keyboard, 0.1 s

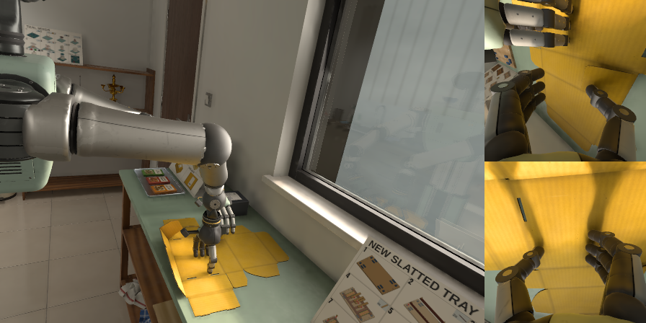R -25 649 858, 0 100 1, -41 -1 91, 67, tips 0 -44 145, 23 43 146, 0 41 146, -23 41 147. L 19 606 980, 28 74 -61, -30 67 68, 66, tips 0 43 144, 23 -41 147, 0 -41 147, -23 -41 147. Base. Camera 669, 5 31 95, 99 -15 0

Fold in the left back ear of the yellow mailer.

R> x15 index 0 -1 0 L> a1 r7 w3 z13 thumb 0 4 1 index 0 -3 0 middle 0 -3 0 ring 0 -3 0
